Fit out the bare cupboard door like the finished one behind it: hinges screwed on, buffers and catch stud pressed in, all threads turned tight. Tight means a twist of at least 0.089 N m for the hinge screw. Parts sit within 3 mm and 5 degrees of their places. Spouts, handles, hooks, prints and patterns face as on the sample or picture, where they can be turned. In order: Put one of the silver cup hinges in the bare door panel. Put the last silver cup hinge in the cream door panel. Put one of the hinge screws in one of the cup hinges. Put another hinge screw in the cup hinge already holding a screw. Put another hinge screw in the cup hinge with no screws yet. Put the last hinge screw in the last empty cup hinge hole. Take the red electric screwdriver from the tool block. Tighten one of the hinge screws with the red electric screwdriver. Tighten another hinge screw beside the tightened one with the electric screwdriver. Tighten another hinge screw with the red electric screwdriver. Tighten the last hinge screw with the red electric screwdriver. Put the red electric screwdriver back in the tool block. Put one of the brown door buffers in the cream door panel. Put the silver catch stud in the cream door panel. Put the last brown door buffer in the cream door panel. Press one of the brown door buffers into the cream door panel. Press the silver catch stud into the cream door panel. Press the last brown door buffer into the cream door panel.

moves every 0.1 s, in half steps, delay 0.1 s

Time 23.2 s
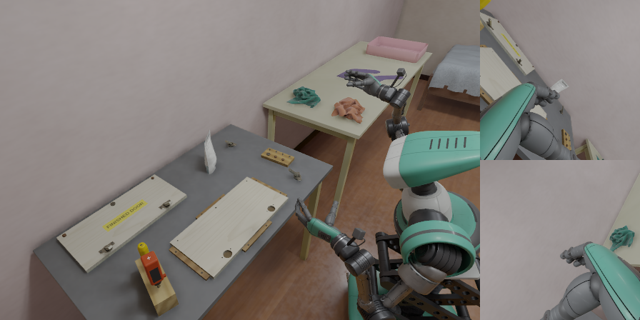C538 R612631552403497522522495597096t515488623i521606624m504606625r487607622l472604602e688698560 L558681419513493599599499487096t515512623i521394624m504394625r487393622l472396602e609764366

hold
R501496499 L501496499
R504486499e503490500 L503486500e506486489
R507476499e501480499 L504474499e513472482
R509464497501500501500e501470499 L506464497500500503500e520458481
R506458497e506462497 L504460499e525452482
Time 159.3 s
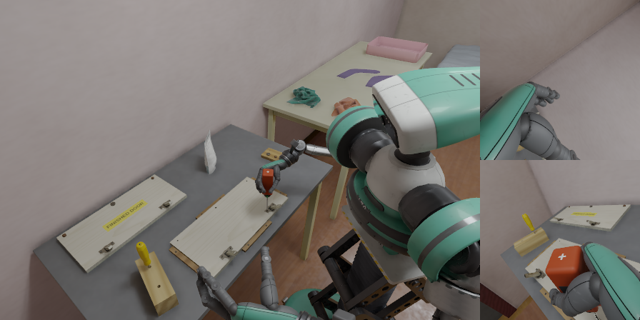C538 R520699454482553417402499521011t514530623i521557624m504556623r488570621l472572609e634679471 L493617323466492594594498534096t515512623i521394624m504394625r487393622l472396602e586688296

Rt502513497
R500498500
R499496499
R496484493500496500500
R489474483500492500500
R471472461500482500500m500501500
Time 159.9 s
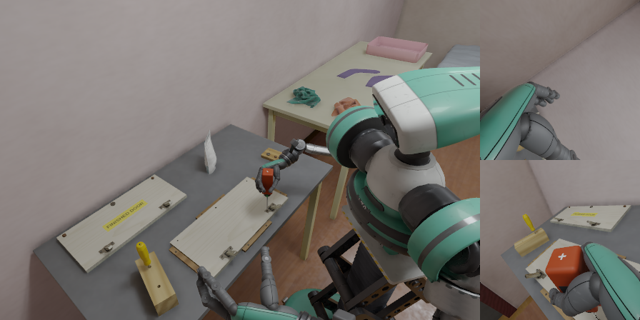C538 R519697453484552416402499519011t515531623i521557624m504556623r488570621l472572609e632679473 L493617323466492594594498534096t515512623i521394624m504394625r487393622l472396602e586688296

R452474438500474500500
R440478425499470499500
R436482418499470499500
R436486415499468501500
R436490415499468501500
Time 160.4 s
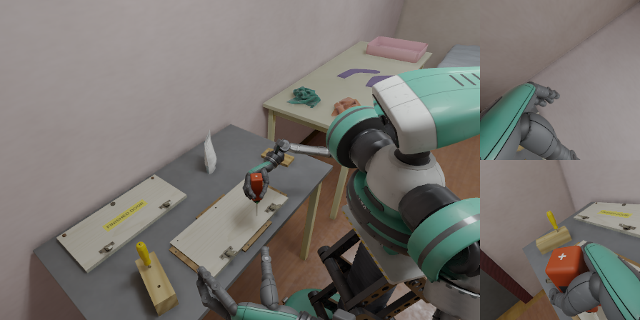C538 R506692435505551414400500495011t515531623i521558624m504557623r488570621l472572609e608685488 L493617323466492594594498534096t515512623i521394624m504394625r487393622l472396602e586688296

R436496415500468500500
R436500415500468500500
R439506418499470501500
R445510428497472500500
R465518451499478501500
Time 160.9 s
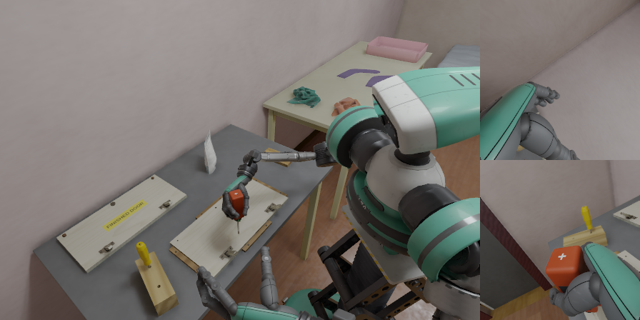C538 R491693414530549418406500466011t515531623i521558624m504557623r488570621l472572609e575687488 L493618323466492594594498534096t515512623i521394624m504394625r487393622l472396602e586688296

R481522474499486501500
R495518491
hold
hold
Ri500497499m500499500r500496499l501498500
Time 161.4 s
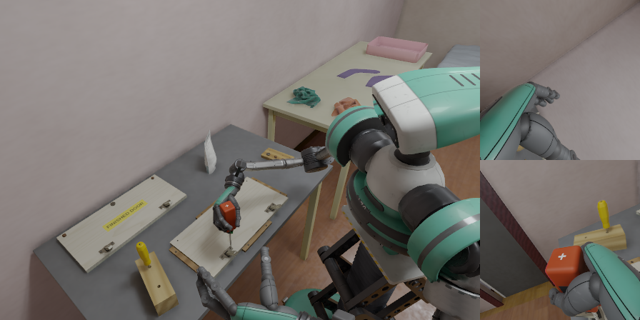C538 R488697409537548421410499457011t515531623i521558624m504557623r488570621l472572609e570688485 L493617323466492594594498534096t515512623i521394624m504394625r487393622l472396602e586688296

hold
R497500503
R496502504
hold
hold
R500498500
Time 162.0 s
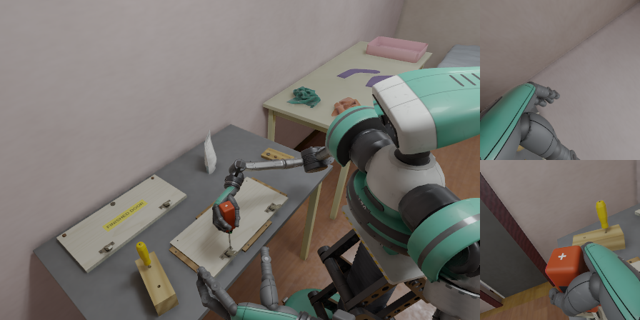C538 R487697409537548420409499458011t515531623i522558624m504557623r488570621l472572609e570688485 L493618323466492594594498534096t515512623i521394624m504394625r487393622l472396602e586688296

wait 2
R500500500
R500504500
R500506500
R501506501
R501504501
R500506500
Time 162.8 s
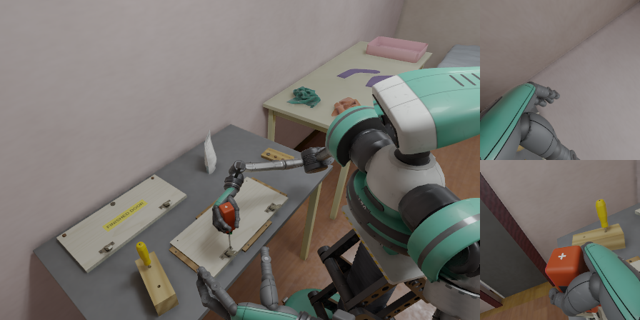C538 R487698409537548420409499458011t516531623i522558624m504556623r488570621l472572609e570689485 L493617323466492594594498534096t515512623i521394624m504394625r487393622l472396602e586688296

R500508500
R500508500
R500510500
hold
hold
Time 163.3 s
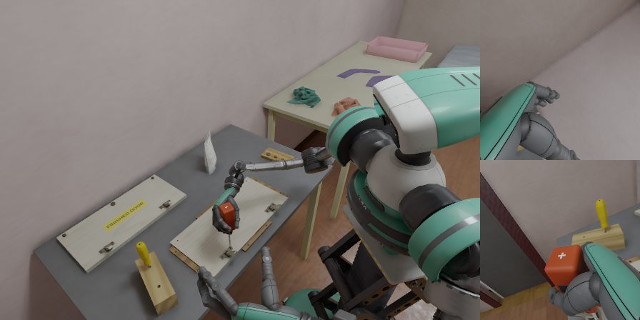C538 R487699409536549421409499458011t517531623i522558624m504556623r488570621l473571609e570689484 L494617323466492594594498534096t515512623i521394624m504394625r487393622l472396602e586688296

hold
hold
R501508501
hold
hold
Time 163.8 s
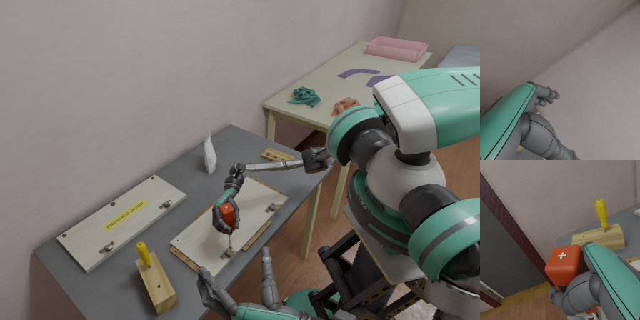C538 R487699409536549421409499458011t517531623i522558624m504556623r488570621l473571609e570689484 L494617323466492594594498534096t515512623i521394624m504394625r487393622l472396602e586688296

Rt498512497m500499499
hold
R501508501
hold
R500508500
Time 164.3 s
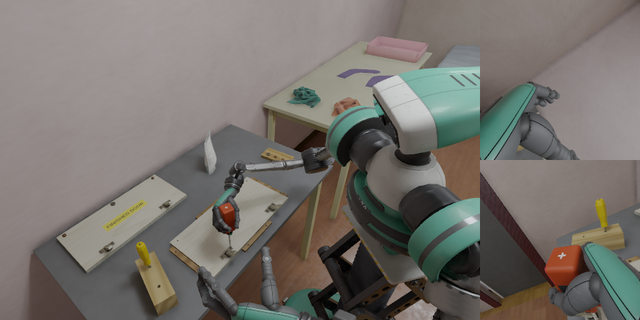C538 R487699409536549421409499458011t516531623i522558624m504556623r488570621l473571609e570689484 L494617323466492594594498534096t515512623i521394624m504394625r487393622l472396602e586688296

R500508500
hold
R501508501
hold
hold
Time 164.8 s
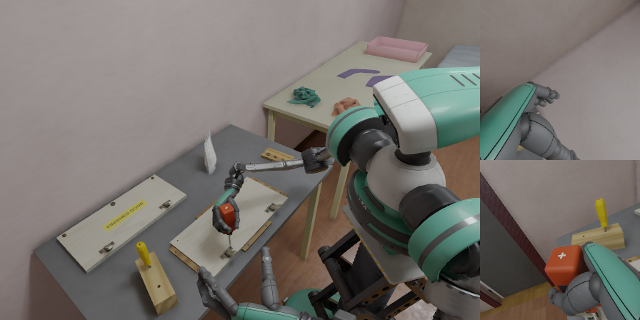C538 R487700409536549421409499458011t516531623i522558624m504556623r488570621l473572609e570689484 L494617323466492594594498534096t515512623i521394624m504394625r487393622l472396602e586688296

R500508500
hold
hold
R501508501
hold
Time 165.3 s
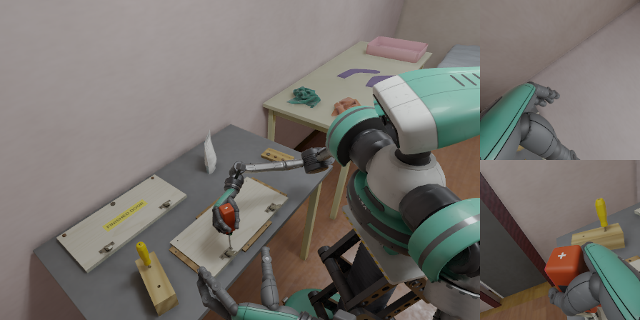C538 R487700409536549421409499458011t516531623i522558624m504556623r488570621l473571609e570689484 L494617323466492594594498534096t515512623i521394624m504394625r487393622l472396602e586688296

R501510501
hold
hold
hold
Rt497512497i499498500m500499500
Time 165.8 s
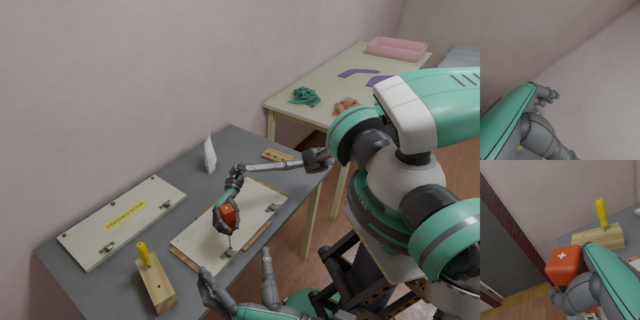C538 R487700409536549421409498458011t516531623i522558624m504556623r488570621l473572609e570689484 L494617323466492594594498534096t515512623i521394624m504394625r487393622l472396602e586688296

R500510500
hold
Ri500495499
hold
hold
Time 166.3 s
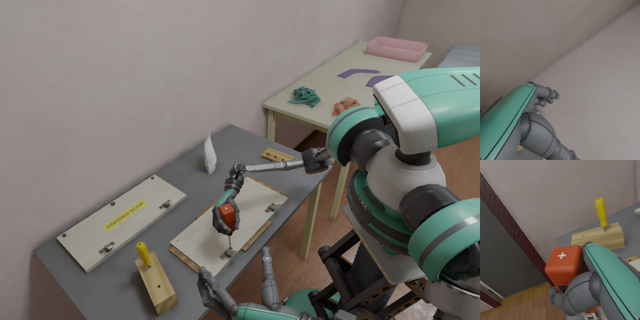C538 R487700409536549421409499458011t516531623i521559624m504556623r488570621l473571609e570689484 L494617323466492594594498534096t515512623i521394624m504394625r487393622l472396602e586688296

hold
R501510501
hold
hold
hold
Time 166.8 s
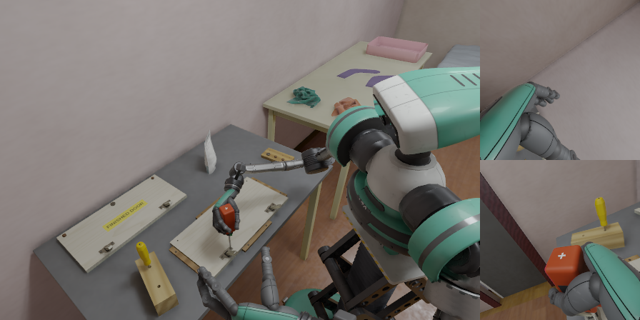C538 R487701409536549421409499458011t516531623i521559625m504556623r488570621l473571609e570689484 L494617323466492594594498534096t515512623i521394624m504394625r487393622l472396602e586688296

R500510500
hold
hold
hold
hold
